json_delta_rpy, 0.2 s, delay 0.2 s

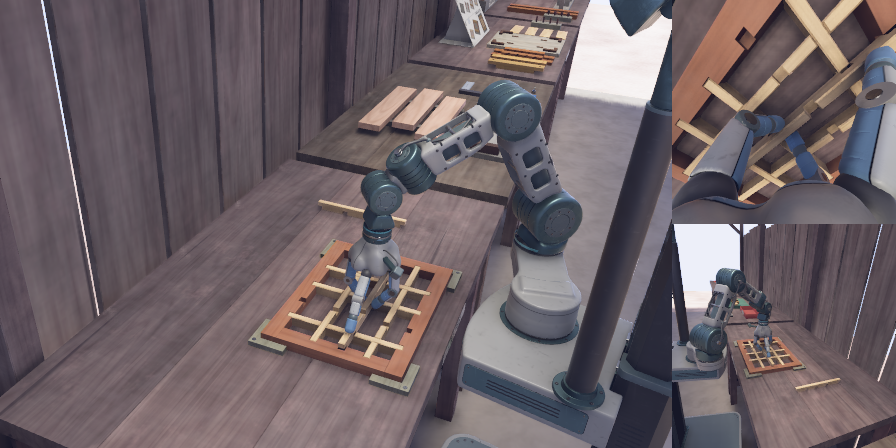R 390 113 38, 2 0 -100, 99 17 2, 8, tips 0 -12 157, 121 0 141, 0 15 157, -120 0 142. Base. Camera -117 1122 876, 44 -74 -50, -85 -53 4

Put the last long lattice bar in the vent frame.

{"arm": {"position": {"x": 0.0, "y": -0.2, "z": -3.6}, "grip": 0.00}}
